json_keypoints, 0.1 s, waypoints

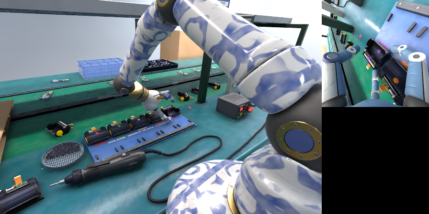R 559 -181 44, -5 -78 -62, 4 62 -79, 80, tips 0 -48 146, 42 24 146, -41 24 147. Base. Camera 41 283 399, 69 -57 -44, -63 -78 3
{"arm": {"points": [565.3, -87.1, 118.2, 557.2, -212.2, 83.4, 561.6, -150.2, 4.5], "thumb": [0.0, -48.4, 146.4], "index": [41.8, 24.5, 146.4], "middle": [-41.4, 23.9, 146.5]}, "base": [0.0, 0.0, 0.000]}

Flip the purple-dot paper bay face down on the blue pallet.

{"arm": {"points": [564.8, -86.1, 117.5, 560.1, -210.8, 82.0, 562.7, -149.8, 4.5], "thumb": [0.0, -48.1, 146.4], "index": [41.5, 23.9, 146.6], "middle": [-41.2, 23.8, 146.6]}, "base": [0.6, 0.1, -0.001]}
